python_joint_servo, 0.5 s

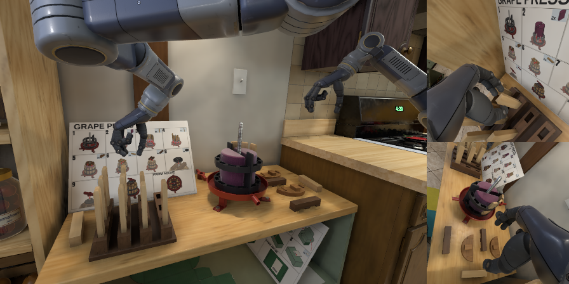R joints 67 57 -55 116 86 -98 -22, 387 -209 343, 0 0 -100, 50 87 0, 69, tips 15 4 124, 24 89 126, 6 88 125, -10 40 66, -21 39 59. L joints 60 80 -101 87 43 -87 105, 511 418 202, 0 0 -100, -32 -95 0, 26, tips 14 -26 124, 23 -67 125, 6 -67 125, -10 -40 66, -22 -39 59. Torso joints 657. Base. Camera -131 421 383, 90 -38 -23, -38 -92 4
right.servo_j([1.164, 0.997, -0.968, 2.028, 1.493, -1.713, -0.385])
right.gripper.move(0.069)
right.move_thumb(0.015, 0.004, 0.124)
right.move_index(0.024, 0.089, 0.126)
right.move_middle(0.006, 0.088, 0.125)
right.move_ring(-0.010, 0.040, 0.066)
right.move_little(-0.021, 0.039, 0.059)
left.servo_j([1.052, 1.388, -1.767, 1.525, 0.759, -1.516, 1.839])
left.gripper.move(0.026)
left.move_thumb(0.014, -0.026, 0.124)
left.move_index(0.023, -0.067, 0.125)
left.move_middle(0.006, -0.067, 0.125)
left.move_ring(-0.010, -0.040, 0.066)
left.move_little(-0.022, -0.039, 0.059)
torso.move(0.657)
base.move(0.000, 0.000, 0.000)

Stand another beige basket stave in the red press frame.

right.servo_j([1.163, 0.999, -0.966, 2.028, 1.495, -1.714, -0.384])
right.move_middle(0.006, 0.089, 0.125)
right.move_little(-0.021, 0.039, 0.060)
left.servo_j([1.076, 1.381, -1.737, 1.316, 0.804, -1.549, 1.887])
left.move_thumb(0.015, -0.025, 0.124)
left.move_little(-0.021, -0.039, 0.060)
